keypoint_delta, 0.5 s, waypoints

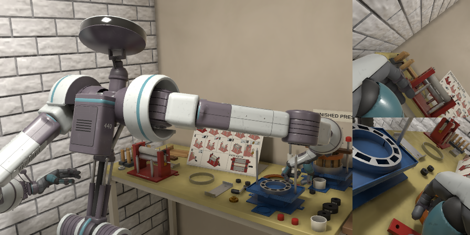R 523 647 1473, -4 100 2, -93 -4 35, 16, tips 24 33 133, 26 83 135, 9 54 93. L -522 592 1546, 100 4 -6, -6 3 -100, 60, tips 21 -18 153, 30 -98 155, 6 -98 154. Base. Camera 675, -1 20 98, 100 5 0

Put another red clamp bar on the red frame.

R498530497503500497495499501t500500500i500500500m500500500 L500500500500500504500501495t500500500i500500500m500500500 B500500500
